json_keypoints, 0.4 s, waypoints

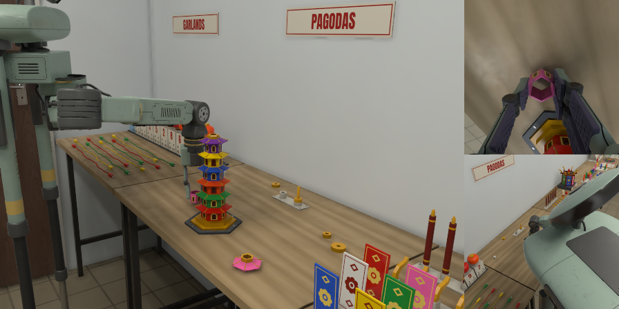R 612 -76 41, 0 0 -100, 100 7 0, 32. Base. Camera 629 -1314 507, 7 96 -27, 100 -7 1
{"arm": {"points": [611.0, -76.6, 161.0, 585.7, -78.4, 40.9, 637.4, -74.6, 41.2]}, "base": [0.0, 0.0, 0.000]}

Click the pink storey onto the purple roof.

{"arm": {"points": [616.4, -90.7, 320.3, 606.5, -93.1, 200.3, 626.2, -87.9, 200.3]}}
